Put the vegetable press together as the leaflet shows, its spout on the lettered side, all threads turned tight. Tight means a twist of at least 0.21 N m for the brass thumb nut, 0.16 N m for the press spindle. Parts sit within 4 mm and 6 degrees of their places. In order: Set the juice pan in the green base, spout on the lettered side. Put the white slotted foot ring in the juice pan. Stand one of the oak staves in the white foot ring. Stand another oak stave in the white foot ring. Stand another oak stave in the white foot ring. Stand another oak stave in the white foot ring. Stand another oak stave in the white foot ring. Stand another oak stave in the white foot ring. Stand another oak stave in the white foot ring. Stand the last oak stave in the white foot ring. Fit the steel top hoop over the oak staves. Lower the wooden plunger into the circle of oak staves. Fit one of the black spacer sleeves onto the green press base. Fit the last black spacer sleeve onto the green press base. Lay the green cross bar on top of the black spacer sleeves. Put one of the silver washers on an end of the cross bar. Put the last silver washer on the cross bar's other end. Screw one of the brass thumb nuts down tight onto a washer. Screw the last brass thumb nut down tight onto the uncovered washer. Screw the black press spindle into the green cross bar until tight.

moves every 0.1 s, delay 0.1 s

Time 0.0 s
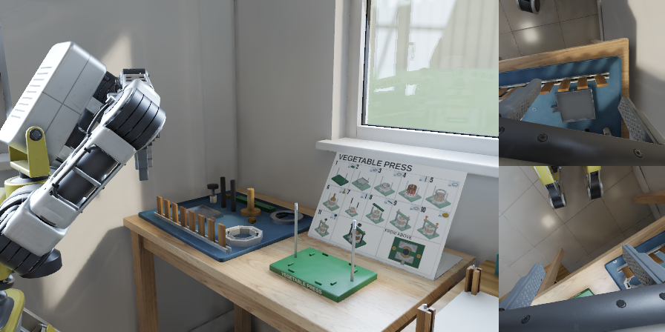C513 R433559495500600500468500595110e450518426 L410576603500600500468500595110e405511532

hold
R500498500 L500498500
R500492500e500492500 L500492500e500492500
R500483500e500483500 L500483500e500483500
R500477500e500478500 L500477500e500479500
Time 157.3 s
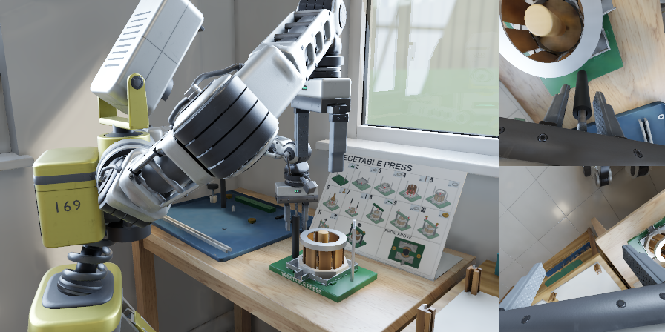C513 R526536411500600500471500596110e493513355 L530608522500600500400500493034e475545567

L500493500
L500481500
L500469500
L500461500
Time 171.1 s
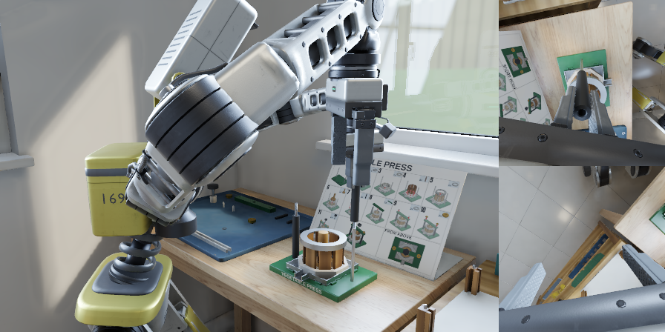C513 R534535393500600500497500600110e488513348 L562568486500600500405500468019e526525548

L500516500
L500521500
L500527500
L500532500
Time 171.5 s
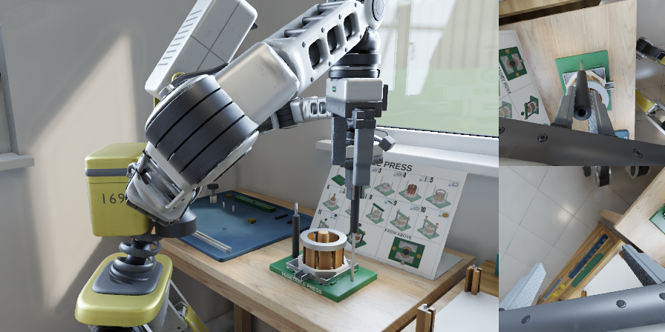C513 R534535393500600500497500600110e488513348 L562576486500600500405500468019e527529549

L500536500
L500537500
L500537500
L500534500e501513501
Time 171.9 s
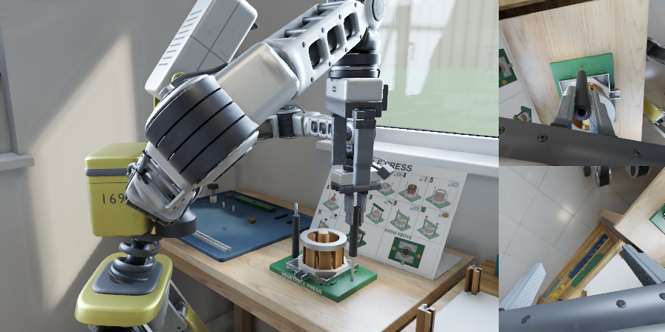C513 R534535393500600500497500600110e488513348 L562592486500600500405500468019e528536550

L500530500
L500524500
L500519500
L500513500
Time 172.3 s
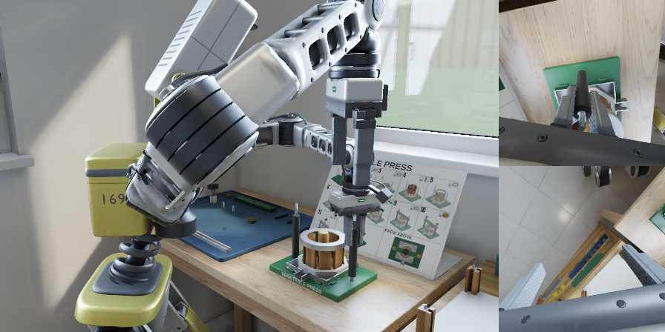C513 R534535393500600500497500600110e488513348 L562604486500600500405500468019e529542550

L500508500
hold
L500501500
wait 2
L500501500500500500525
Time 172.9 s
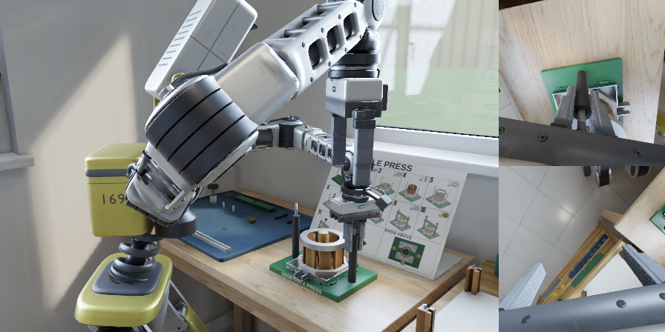C513 R534535393500600500497500600110e488513348 L562607486500600500405500468019e529544550

hold
hold
hold
L500492500
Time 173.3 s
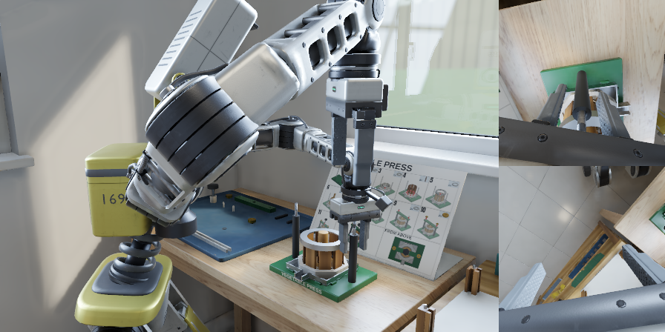C513 R534535393500600500497500600110e488513348 L562607486500600500405500468044e529544550

L500480500
L500470500
L500466500
L498472505
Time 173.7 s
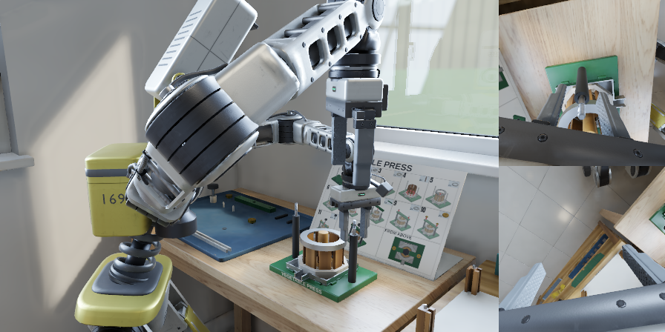C513 R534535393500600500497500600110e488513348 L562598486500600500405500467044e528540551

L496483514500499500500
L492493525500498500500
L488499535500498500500
L486501543500497500500
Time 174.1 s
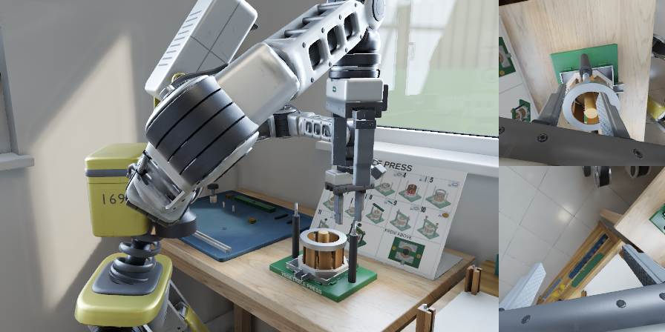C513 R534535393500600500497500600110e488513348 L559591494500600500406500466044e525537556

L485503548500497500500
L483505550500497500500e468502539
L483506550500497501500e464503538
L483506550500497501500e462505534
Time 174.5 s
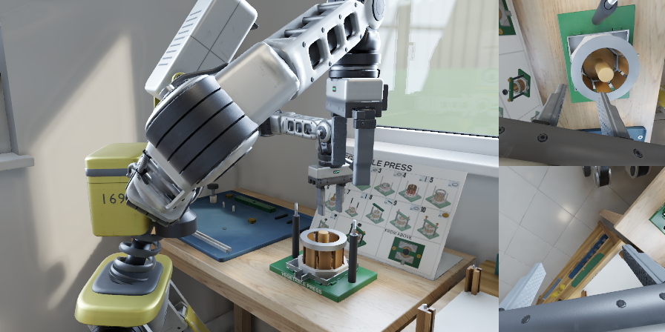C513 R534535393500600500497500600110e488513348 L551593516501600499408501461044e512538574

L483507550501497501500e460506531
L484506550501497500500
L484507550500497500500
L483507550500496500500
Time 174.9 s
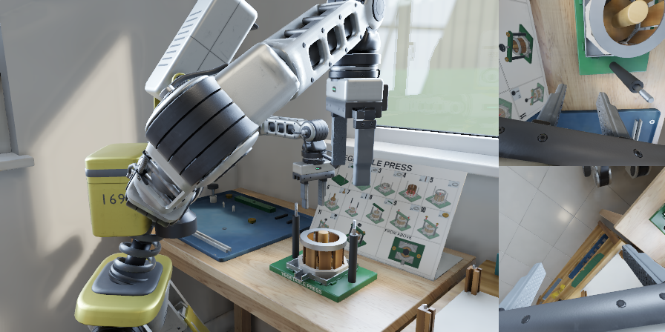C513 R534535393500600500497500600110e488513348 L543596538501600499410501457044e494541588

L483507550
L484507550501497501500
L484508550501496501500
L483509550500496500500
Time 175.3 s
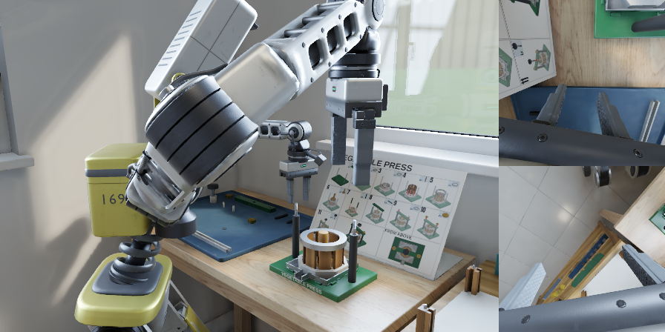C513 R534535393500600500497500600110e488513348 L535599560500600499412500453044e474544595

L483508550500497500500
L484508550501497500500
L484509549501497500500
L484509549500497500500
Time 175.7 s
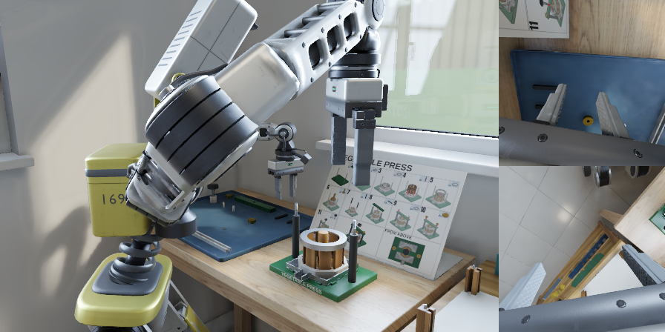C513 R534535393500600500497500600110e488513348 L527603582501600500414500448044e458546596

L484509550500497500500
Re501500500 L484509550501497500500e484504498
L483509550501496500500
L483510549500496500500
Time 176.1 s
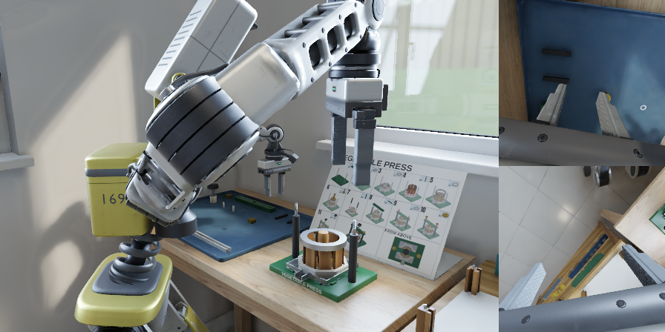C513 R534535393500600500497500600110e488513348 L520607604501600500417500444044e449547595

L483511549500497500500
L484510549501497500500
L484511549501497500500
L485512549500497500500
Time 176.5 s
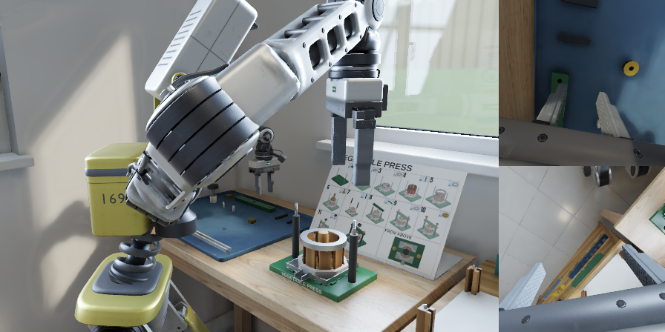C513 R534535393500600500497500600110e488514348 L512611626501600499420500440044e447547595

L485512548500497500500
L486512543501497500500
L489513535501498500500
L493514525501499500500
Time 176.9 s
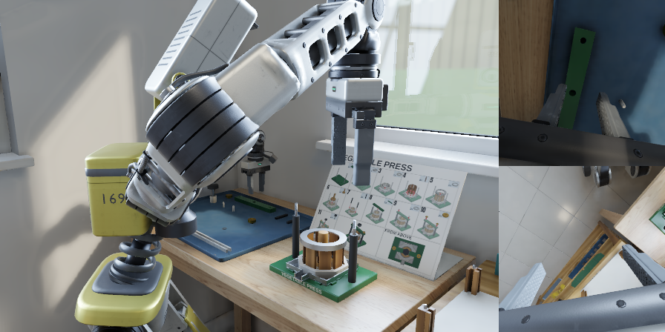C513 R534535393500600500497500600110e488514348 L504617646501600499423500436044e454547596

L497516513501499500500
L499513505
hold
hold
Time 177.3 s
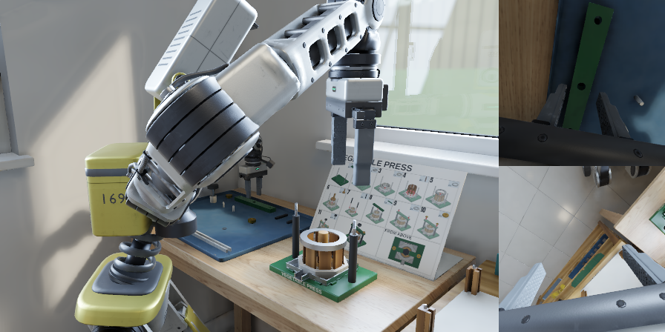C513 R534535393500600500497500600110e488514348 L503623651501600500423500436044e461548596

L500500500
hold
L500505500
L501513500
L501517500
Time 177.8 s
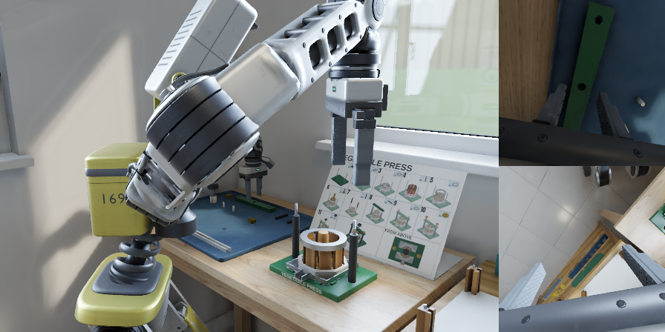C513 R534535393500600500497500600110e488513348 L503624651501600500423500436044e461548596

L501516500
L500513500
L501510499
L500506500
